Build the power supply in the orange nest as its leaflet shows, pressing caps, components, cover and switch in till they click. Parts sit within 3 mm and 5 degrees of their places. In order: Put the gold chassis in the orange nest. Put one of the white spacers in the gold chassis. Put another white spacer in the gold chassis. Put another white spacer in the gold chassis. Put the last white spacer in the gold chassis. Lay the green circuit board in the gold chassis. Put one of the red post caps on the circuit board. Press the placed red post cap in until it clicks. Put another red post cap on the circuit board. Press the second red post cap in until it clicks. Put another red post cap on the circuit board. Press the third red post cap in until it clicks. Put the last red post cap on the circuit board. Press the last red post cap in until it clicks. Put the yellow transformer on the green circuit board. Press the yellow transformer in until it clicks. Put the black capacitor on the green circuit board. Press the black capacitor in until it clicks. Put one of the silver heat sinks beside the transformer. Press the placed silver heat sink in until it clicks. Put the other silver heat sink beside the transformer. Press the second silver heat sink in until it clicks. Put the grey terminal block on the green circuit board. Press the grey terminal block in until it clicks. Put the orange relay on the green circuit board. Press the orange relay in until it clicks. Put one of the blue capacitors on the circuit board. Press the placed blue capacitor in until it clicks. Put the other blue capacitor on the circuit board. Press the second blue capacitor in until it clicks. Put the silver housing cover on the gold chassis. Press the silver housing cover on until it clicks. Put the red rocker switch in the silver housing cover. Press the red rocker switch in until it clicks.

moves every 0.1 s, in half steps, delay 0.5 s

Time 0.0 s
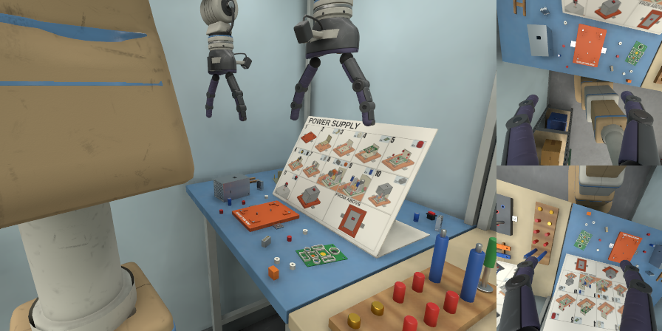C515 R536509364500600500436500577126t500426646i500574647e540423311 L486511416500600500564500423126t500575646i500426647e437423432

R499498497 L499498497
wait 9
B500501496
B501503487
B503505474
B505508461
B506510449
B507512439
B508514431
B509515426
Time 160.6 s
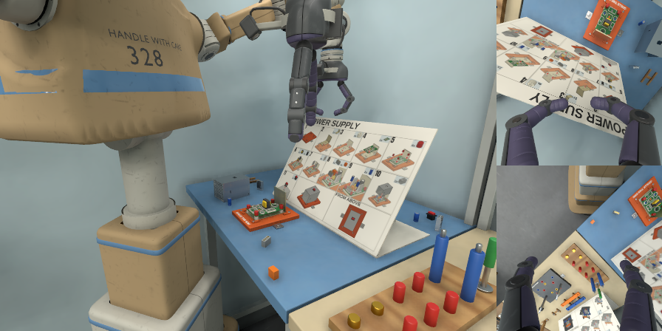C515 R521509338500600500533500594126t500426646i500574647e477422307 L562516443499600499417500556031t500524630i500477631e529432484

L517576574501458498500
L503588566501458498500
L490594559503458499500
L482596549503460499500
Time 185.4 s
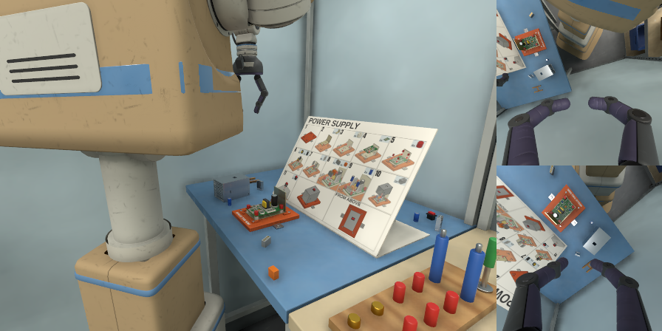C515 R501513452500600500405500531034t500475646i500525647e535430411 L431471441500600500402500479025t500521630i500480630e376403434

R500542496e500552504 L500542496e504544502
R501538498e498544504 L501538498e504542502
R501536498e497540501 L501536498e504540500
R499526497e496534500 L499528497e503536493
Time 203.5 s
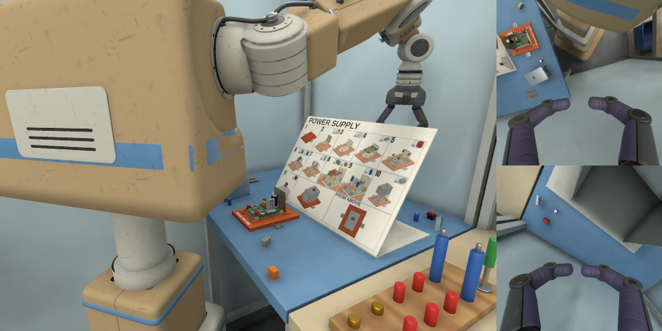C515 R609536432499600509415495553012t500483628i500512627e571458384 L431492441500600500402500479025t500521630i500480630e376426436

R513560412495516502500e523544445
R509550421496514500500
R503538441497510501500
R500526470
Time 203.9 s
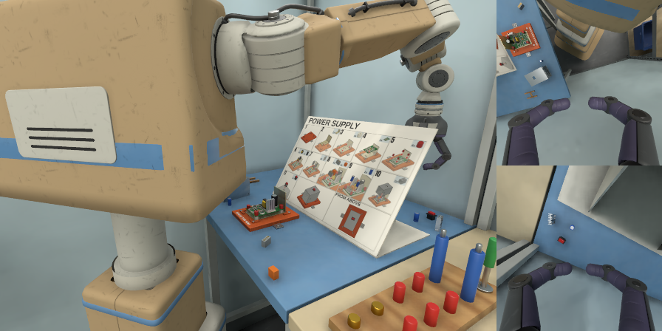C515 R617557415501600503425499566019t500482630i500518631e580472374 L431492441500600500402500479025t500521630i500480630e376426436

R498520488
R497510497
hold
R496496498
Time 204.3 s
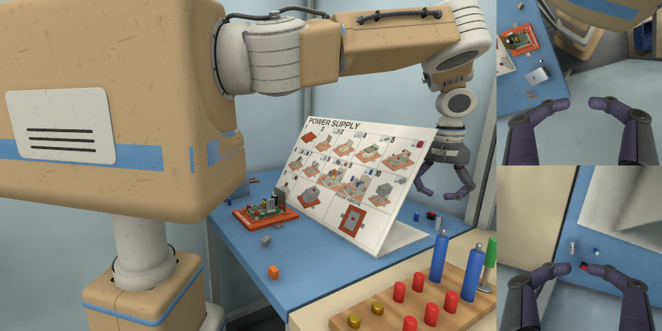C515 R620568399500600500432500574021t500481630i500518631e584480363 L431492441500600500402500479025t500521630i500480630e376426436

hold
hold
hold
hold
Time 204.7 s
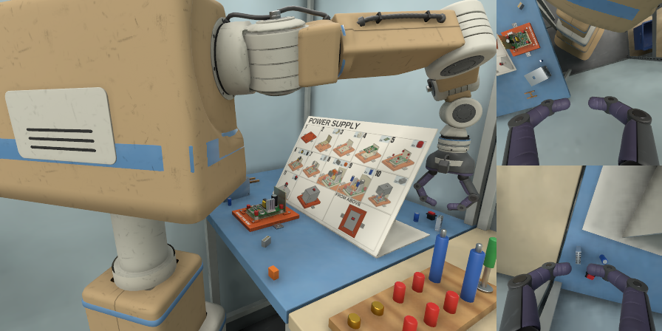C515 R620572398500600500433500574021t500481630i500518631e584481362 L431492441500600500402500479025t500521630i500480630e376426436

R496494498
hold
hold
hold
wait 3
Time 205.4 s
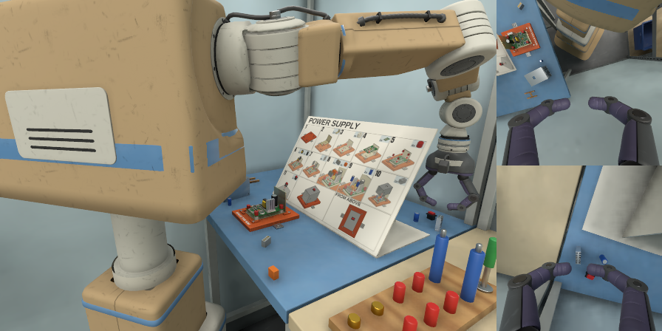C515 R620571398500600500433500574021t500481630i500518631e584481362 L431492441500600500402500479025t500521630i500480630e376426436

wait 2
R495504496501500498500
R495512496
R495520496
R496526498e498522510
R496526498e498524510
R496522498t500506500i500495500e499522508
R496514498
R498508499i500495500
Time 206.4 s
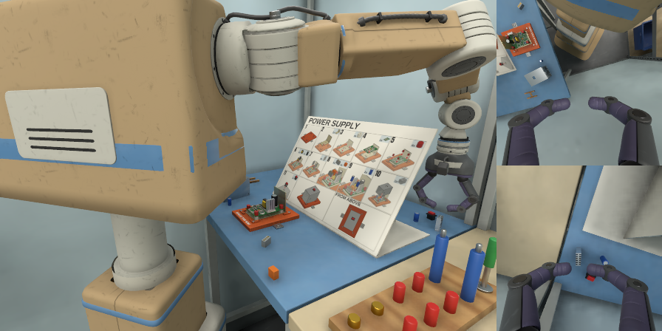C515 R620573397500600500433500574021t500481630i500518631e584482361 L431492441500600500402500479025t500521630i500480630e376426436

R498502499t500503500i500495500
Rt500502500i500495500
Rt500503500i500495500
Rt500499500i500499500
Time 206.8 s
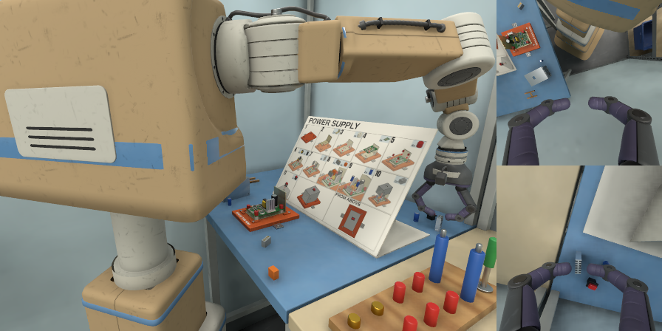C515 R619580397500600500433500574016t500484630i500517631e584487362 L431492441500600500402500479025t500521630i500480630e376426436

Rt500501499i500497498
Rt500502498i500494496
R497498497t500505497i500492495
R496500498t500504497i500493496
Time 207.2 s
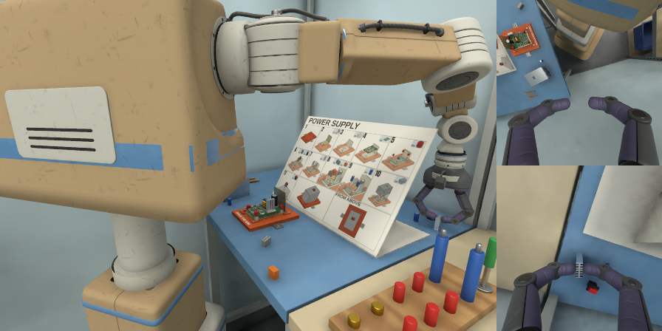C515 R620581398500600500433500574007t500488630i500511631e584487363 L431492441500600500402500479025t500521630i500480630e376426436

R496498498t500505497i500493496
Rt500505498i500493497
hold
hold
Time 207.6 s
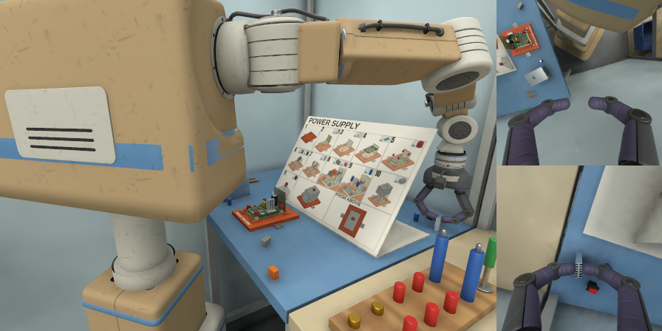C515 R620581397500600500433500574005t500488630i500510630e584487363 L431492441500600500402500479025t500521630i500480630e376426436

R496490498
R496482498
R498468506500496500500
R497454516501490498500
R492434534501482498500
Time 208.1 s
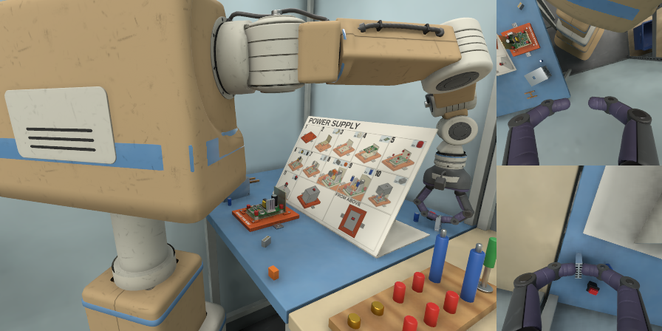C515 R620581397500600500433500574004t500489629i500509630e584487363 L431492441500600500402500479025t500521630i500480630e376426436

R486414553502472496500
R484402565502466496500
R478402567502462496500
R474402567503460497500
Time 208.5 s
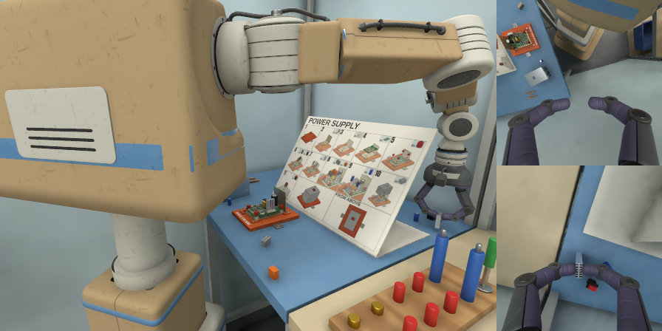C515 R620578398500600500432500573004t500489629i500510630e584486362 L431492441500600500402500479025t500521630i500480630e376426436

R470408561503460497500e473448549
R460406559503458497500e469440543
R448406556503454497500e467440538
R437410552502452496500e465440527
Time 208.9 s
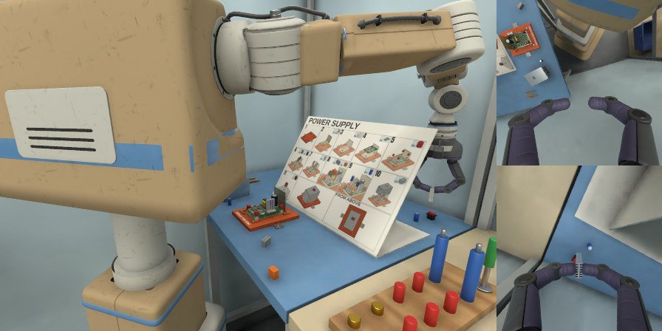C515 R618559410502600502418501557004t500489629i500509630e582476370 L431492441500600500402500479025t500521630i500480630e376426436

R429418546502452494500e468442519
R420422540502450494500e469444513
R414424535502448494500e468446510
R409430531500448496500e459444509
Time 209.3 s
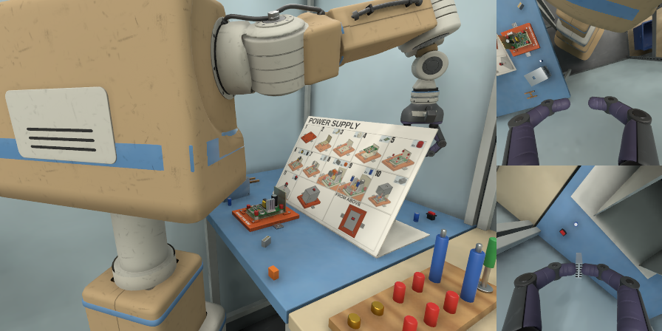C515 R612540424503600506404502529004t500489629i500509630e576464378 L431492441500600500402500479025t500521630i500480630e376426436

R403436529500448496500e452440512
R399444523497448497500e450444511
R396454515494446498500e454456511
R390466510494444498500e460466512
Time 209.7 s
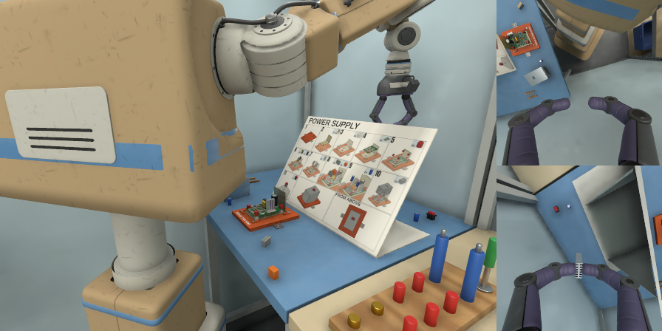C515 R597523434505599509400506493004t500489629i500509630e570451379 L431492441500600500402500479025t500521630i500480630e377426436

R385478506494446498500e465474511
R383490501494446498500e469480511
R379500495494444498500
R383512490496446500500
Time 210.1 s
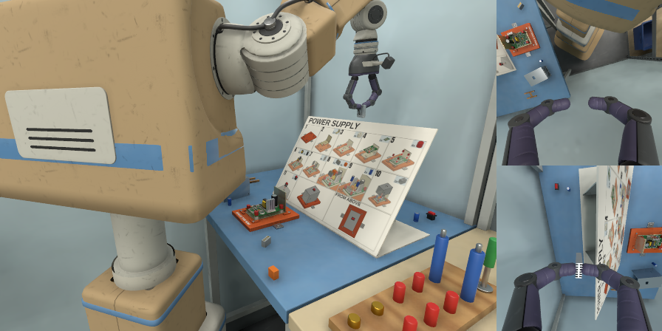C515 R577511440505599509411509456004t500489629i500509630e560439381 L431492441500600500402500479025t500521630i500480630e377426436

R383524485496446500500
R389536481496446500500
R393548477495448502500
R403560472495452502500
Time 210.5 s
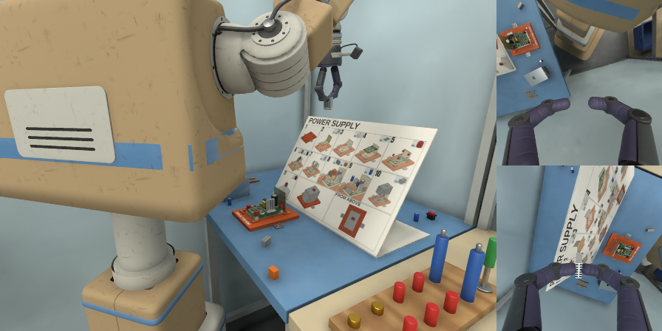C515 R553507442505600507436509424004t500489629i500510630e554434382 L431492441500600500402500479025t500521630i500480630e377426436

R415570471497454501500
R428582470497456503500
R441594469497456503500
R459602470497458503500
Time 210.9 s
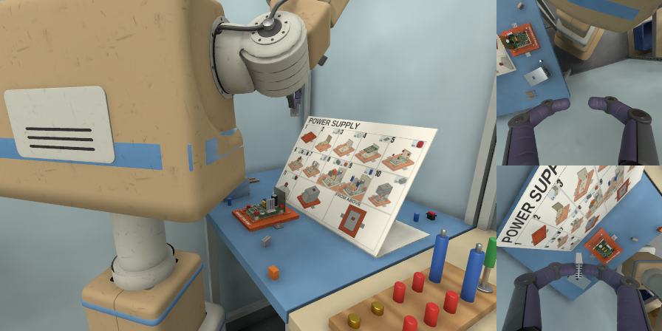C515 R532512440504600505466506406004t500489629i500509630e551434386 L431492441500600500402500479025t500521630i500480630e377426436

R475608472497462503500
R492610477497464503500
R504610480497466501500e502570542
R510598487499472502500e502562531
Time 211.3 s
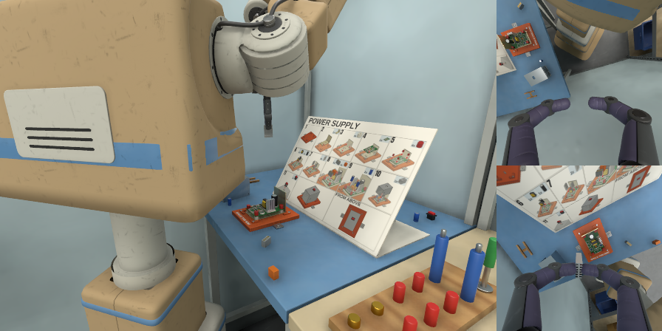C515 R512530433503600503504503400004t500489629i500509630e547441397 L431492441500600500402500479025t500521630i500480630e377426436

R512582492500478500500
R509556495502486501500
R503534497
R501516498
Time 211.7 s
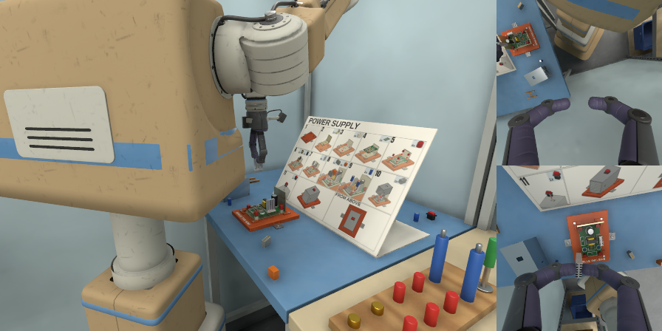C515 R508554428501600500532500405004t500489629i500509630e547455408 L431492441500600500402500479025t500521630i500480630e377426436

R499502497
hold
hold
hold
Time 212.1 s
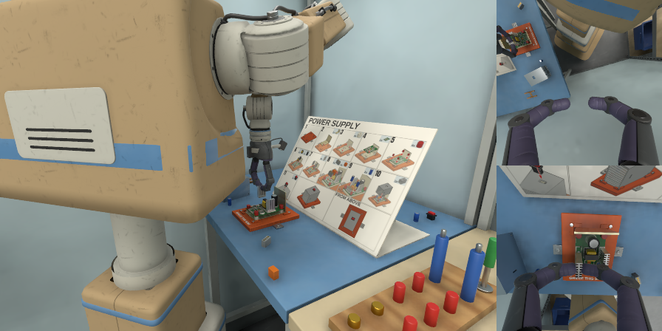C515 R510570427501600500546499411004t500489629i500509630e547465412 L431492441500600500402500479025t500521630i500480630e377426436

hold
hold
R501498498
hold
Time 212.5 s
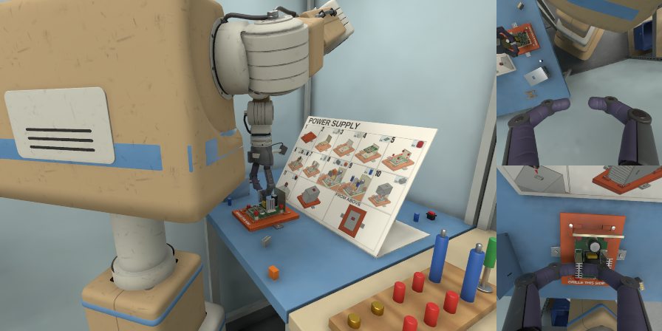C515 R510571427500600500545500411004t500489629i500509630e547465412 L431492441500600500402500479025t500521630i500480630e377426436

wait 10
R498504499
R498508499
R498510499
R499508497
R499506497
R499504497e508514501
R499504497e508520501
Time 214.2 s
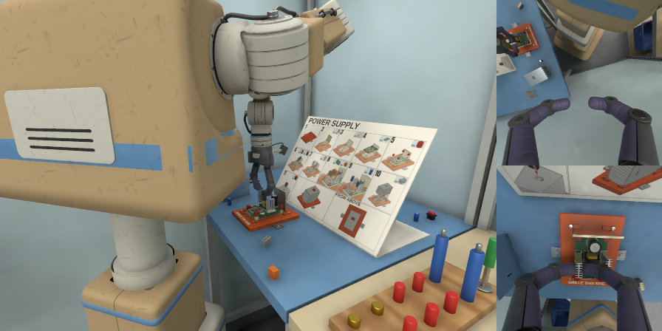C515 R510572427500600500545500411004t500489629i500509630e547466412 L431492441500600500402500479025t500521630i500480630e377426436

R499504497e504518502
Re502510501
hold
hold
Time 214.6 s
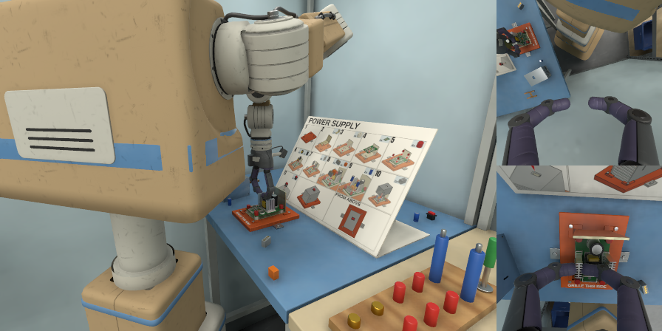C515 R510574427500600500545500411004t500489629i500509630e548468413 L431492441500600500402500479025t500521630i500480630e377426436

Rt500502499i500496498
Rt500499500i500499500
R501498498t500498500i500502500
Rt500496500i500504501
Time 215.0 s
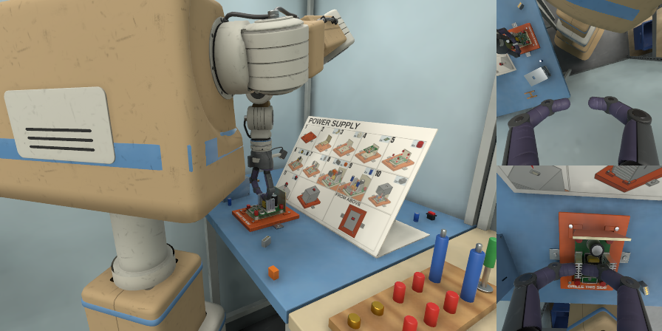C515 R510574427500600500545500411004t500489629i500509630e548470413 L431492441500600500402500479025t500521630i500480630e377426436

R499488497
R499478497
R499474497t500500499i500504500
R499480497500506500500t500506501i500496501
R498490499500538500500t500506501
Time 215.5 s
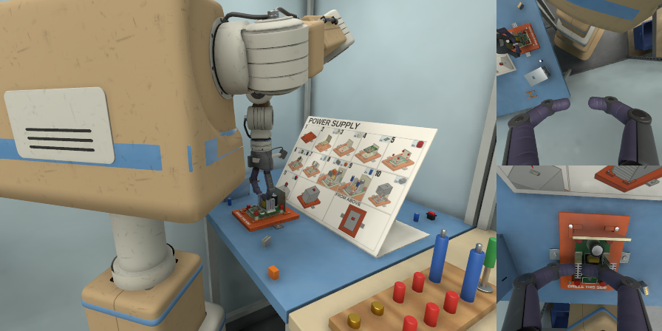C515 R510574427500600500545500411007t500486630i500510630e549470413 L431492441500600500402500479025t500521630i500480630e377426436

R498496499500574500500
R498498499500592500500t500504500i500495500
R499498497500596500500t500504500i500494500
R499500497500596500500
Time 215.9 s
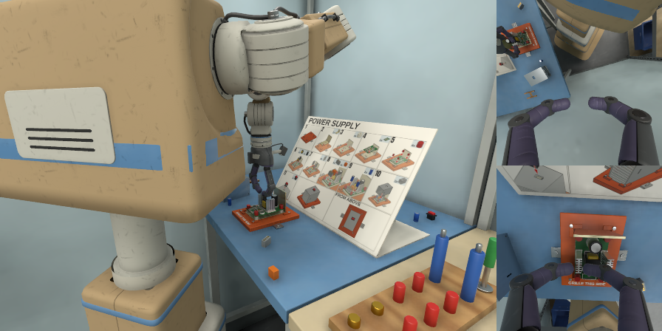C515 R510571427500600500545500411013t500484629i500514630e549467411 L431492441500600500402500479025t500521630i500480630e377426436

R499500497500590500500t500504500e502508501
R498498499500556500500t500502498i500496497
R499498497500522500500t500502498i500495497
Rt500502498
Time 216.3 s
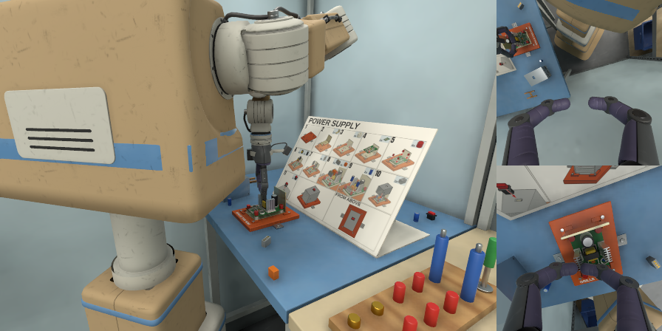C515 R510570427500600500503500400002t500490630i500509631e550469411 L431492441500600500402500479025t500521630i500480630e377426436

hold
hold
R498500499
R498506499
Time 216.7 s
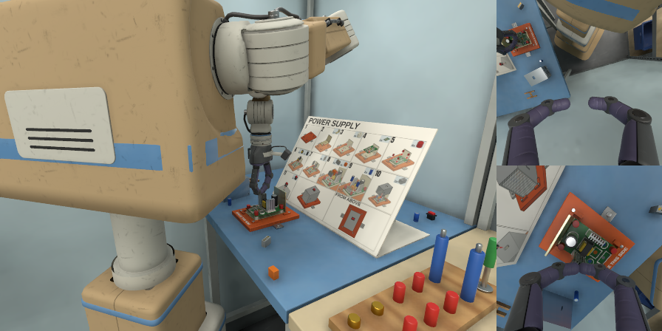C515 R510571427500600500446500416000t500493631i500506632e551470411 L431492441500600500402500479025t500521630i500480630e377426436

R499510497t500502499i500496498
R500512496i500497498
R500518494t500511492i500482487
R502522494t500520484i500471473
R502524494t500525479i500465464
